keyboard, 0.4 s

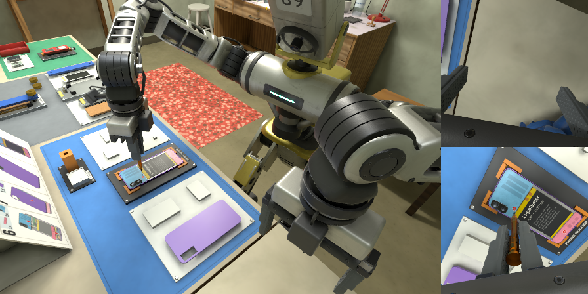R -180 423 451, 0 100 0, 10 0 99, 13. L 126 346 171, 0 100 0, 73 0 -68, 110. Base. Camera 523, 3 66 75, 100 -4 0

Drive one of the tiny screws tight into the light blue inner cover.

R> a1 w1 q48 x13
